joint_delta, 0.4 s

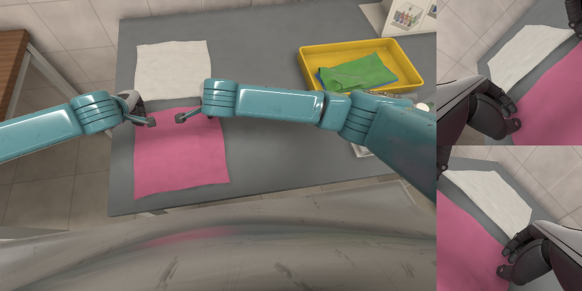R joints 53 20 -78 102 14 -85 78, 468 -34 17, 0 0 -100, 100 -1 0, 16, tips 15 32 124, 22 64 126, 4 62 125. L joints 58 44 -83 113 20 -72 78, 468 165 20, 0 0 -100, -100 1 0, 11, tips 15 -35 123, 21 -60 125, 4 -62 125. Torso joints 332. Base. Head -9 66. Camera 119 -9 544, 40 -6 -91, -15 -99 0

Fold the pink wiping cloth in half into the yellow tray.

R501500502503502497499501t500499500i499499500m500500501 L503500502501509496496504t500504501i500499500m500501500 E500500
